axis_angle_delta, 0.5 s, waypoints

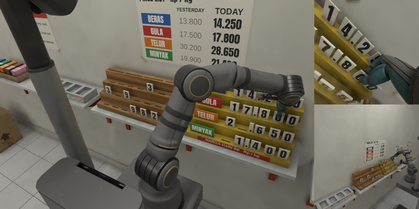R 516 -269 1019, 4 0 -100, 100 -6 4, 2, tips 13 28 105, 13 48 107, 6 37 60. Base. Camera -283 -259 1585, 67 46 -57, 51 -86 -9

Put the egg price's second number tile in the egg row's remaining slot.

position: -1.1 0.2 3.2; gripper: 0.6; thumb: 0.0 -0.2 0.0; index: 0.0 0.5 -0.1; middle: 0.0 0.0 0.2
base: 0.0 0.0 0.0
